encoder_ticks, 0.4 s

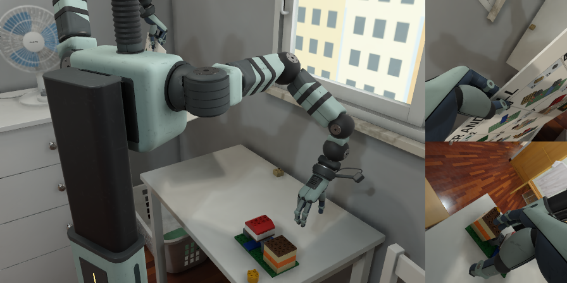R joints 93 8 -54 95 -58 -37 -170, 261 -431 129, 0 -1 -100, -94 33 0, 73, tips 12 -3 104, 20 82 105, 5 82 105, -8 34 55. L joints 167 26 5 99 20 -49 -56, 474 290 491, -22 14 -97, -80 55 26, 0, tips 13 -31 105, 21 -40 105, 4 -43 104, -9 -36 47. Torso joints 800. Base. Camera -627 -690 792, 75 50 -43, 55 -84 -1
3106,2136,1436,3126,1384,1631,109,73,12,-3,104,20,82,105,5,82,105,-8,34,55,3952,2341,2109,3178,2270,1488,1414,0,13,-31,105,21,-40,105,4,-43,104,-9,-36,47,800,0,0,2048

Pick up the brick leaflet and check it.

3105,2137,1435,3126,1384,1631,109,73,12,-3,104,20,82,105,5,82,105,-8,34,55,3954,2347,2085,3171,2267,1482,1389,0,18,-52,96,18,-32,102,5,-36,100,-9,-36,47,800,0,0,2048
